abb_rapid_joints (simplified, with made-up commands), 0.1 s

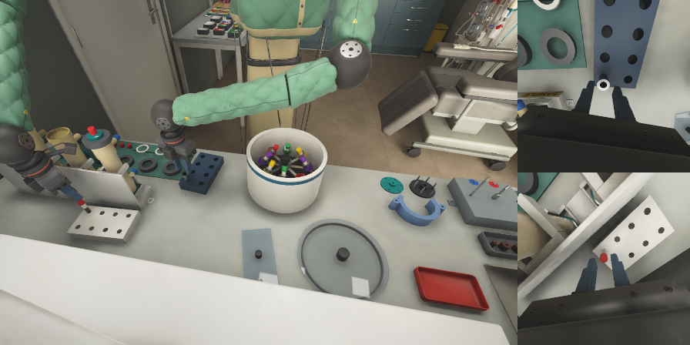R joints 78 73 -113 83 -81 60 -131, 654 -694 879, -11 11 -99, 68 73 1, 26. L joints 62 -12 -102 76 64 -78 63, 544 -399 851, 0 0 -100, 50 86 0, 33. Torso joints 882. Base. Camera 1141 -198 1429, -69 7 -72, 9 100 1
T_ROB_R: MoveAbsJ [78.2,72.7,-113.1,82.9,-81.4,60.3,-130.8], v10, fine, tool0;
T_ROB_R: g_MoveTo 25.8;
T_ROB_L: MoveAbsJ [62.4,-12.0,-102.2,75.8,64.2,-78.2,63.1], v10, fine, tool0;
T_ROB_L: g_MoveTo 32.7;
Set_torso [882.1];
Set_base [0.0,0.0,0.0];

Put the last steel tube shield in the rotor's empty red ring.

T_ROB_R: MoveAbsJ [78.3,72.8,-113.1,83.2,-81.6,60.3,-130.6], v20, fine, tool0;
T_ROB_L: MoveAbsJ [62.4,-11.8,-102.1,76.1,64.1,-78.3,63.2], v20, fine, tool0;
Set_base [0.0,0.1,0.0];
